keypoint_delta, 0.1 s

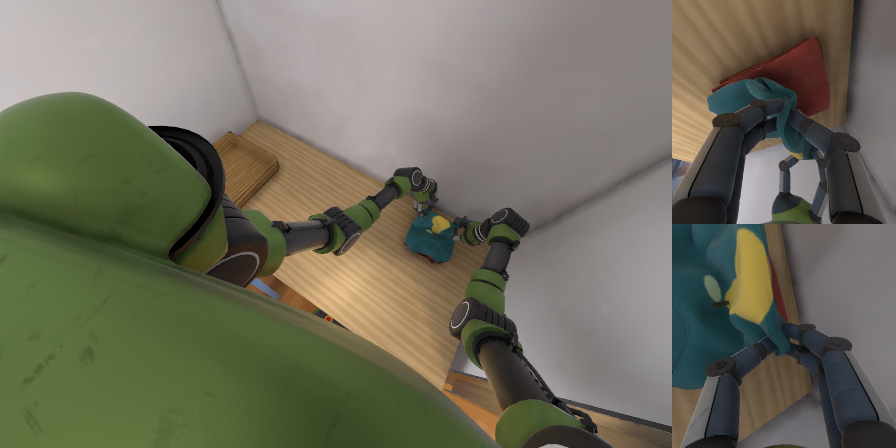R 485 817 404, 5 78 63, 57 -54 62, 0, tips 0 -12 144, 12 6 146, -12 3 146. L 372 817 474, 30 93 -23, 86 -16 48, 2, tips 0 11 144, 12 -8 146, -12 -8 146. Base. Camera 955, 0 89 45, 100 0 0

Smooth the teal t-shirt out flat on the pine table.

R500500500500500499500500499t500520489i500482490m500483491 L499500499497501499505500504t500479489i500517492m500516492 B500500500
